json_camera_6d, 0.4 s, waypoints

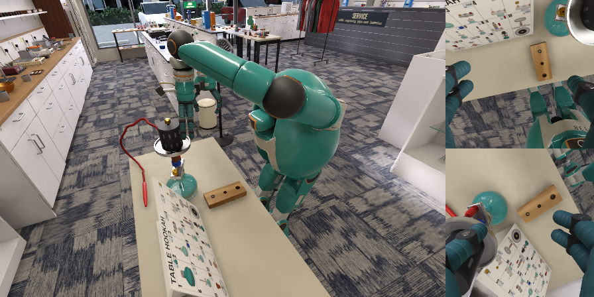R -68 -172 928, 4 82 57, 98 7 -16, 71, tips 0 -45 146, 12 44 146, -12 43 146. L -111 -76 689, -1 82 57, -10 -56 82, 106, tips 0 62 145, 12 -61 147, -12 -61 146. Base. Camera 818, -4 -81 -58
{"right": {"position": [-0.068, -0.172, 0.928], "rotation": [0.172, -0.566, 0.806, 0.984, 0.068, -0.162], "gripper": 0.071, "thumb": [0.000, -0.045, 0.146], "index": [0.012, 0.044, 0.146], "middle": [-0.012, 0.043, 0.146]}, "left": {"position": [-0.111, -0.076, 0.689], "rotation": [-0.995, 0.047, -0.090, -0.101, -0.564, 0.820], "gripper": 0.106, "thumb": [0.000, 0.062, 0.145], "index": [0.012, -0.061, 0.147], "middle": [-0.012, -0.061, 0.146]}, "base": [0.000, 0.000, 0.000]}

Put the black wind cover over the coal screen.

{"done": true}
